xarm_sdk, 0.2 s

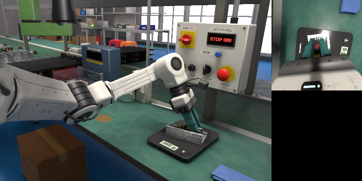R 775 452 57, 41 -22 -89, -46 -89 0, 26. Camera 576 -238 415, 0 95 -32, 100 1 1
arm.set_servo_cartesian([775.2, 451.9, 56.6, 179.8, -27.6, -27.4])
arm.set_gripper_position(231)

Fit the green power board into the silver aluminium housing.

arm.set_servo_cartesian([775.8, 452.0, 56.2, 179.8, -27.6, -27.4])
arm.set_gripper_position(222)
